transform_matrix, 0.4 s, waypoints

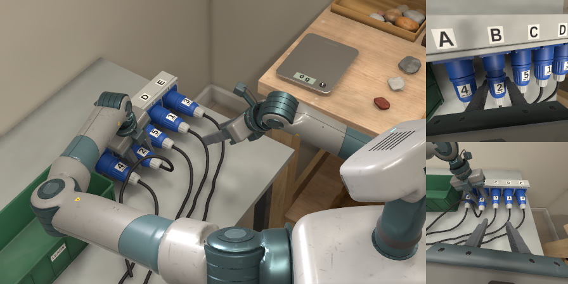R 632 262 890, 42 55 -73, 75 -66 -7, 53. L 680 464 751, 21 -18 -96, 79 -55 28, 48. Camera -478 281 2072, 68 -1 -74, -2 -100 -1
right matrix: 0.520 0.746 0.416 0.632 0.513 -0.663 0.546 0.262 0.683 -0.071 -0.727 0.890; gripper: 0.053
left matrix: 0.578 0.788 0.213 0.680 0.816 -0.551 -0.176 0.464 -0.022 0.275 -0.961 0.751; gripper: 0.048

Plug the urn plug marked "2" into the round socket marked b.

right matrix: 0.518 0.750 0.411 0.633 0.512 -0.657 0.553 0.264 0.685 -0.076 -0.725 0.889
left matrix: 0.580 0.784 0.220 0.697 0.814 -0.554 -0.173 0.488 -0.014 0.280 -0.960 0.752; gripper: 0.038
